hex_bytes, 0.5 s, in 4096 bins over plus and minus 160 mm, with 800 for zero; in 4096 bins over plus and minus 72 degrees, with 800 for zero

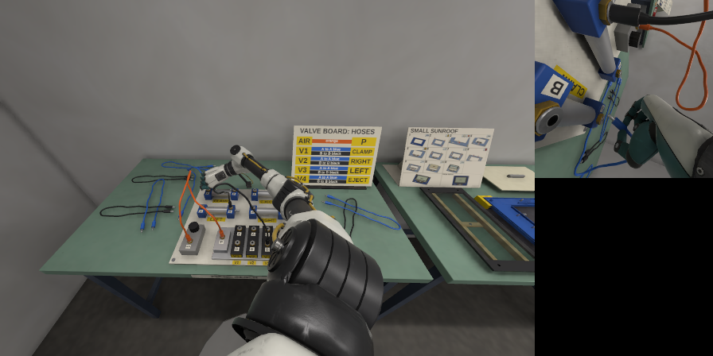R -285 563 622, -76 47 45, -51 0 -86, 2, tips 19 34 106, 19 57 107, 6 46 62, -11 43 55, -22 42 50. Base. Head -64 40. Camera 660, 0 65 76, 100 -1 0

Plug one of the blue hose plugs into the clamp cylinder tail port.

7D17C6896800800800FEF800800800800800800800800800800800800800800800800800800800800
